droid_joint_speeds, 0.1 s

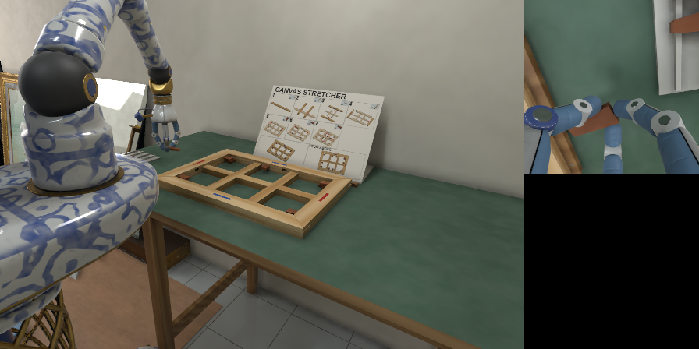R joints -34 47 -4 91 3 43 -20, 499 260 67, 0 -2 -100, 65 76 -2, 17, tips 0 -20 148, 9 5 148, -15 10 148. Torso joints 589. Base. Camera -218 -581 404, 79 49 -38, 54 -84 3

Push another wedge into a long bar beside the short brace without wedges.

[0.71, -0.13, 0.21, 0.28, -0.27, -0.18, -1.18, 0.90, 0.000, 0.000, 0.000, 0.000, 0.000, 0.000, 0.000, 0.000, 0.000, 0.000, 0.000, 0.000, 0.00]
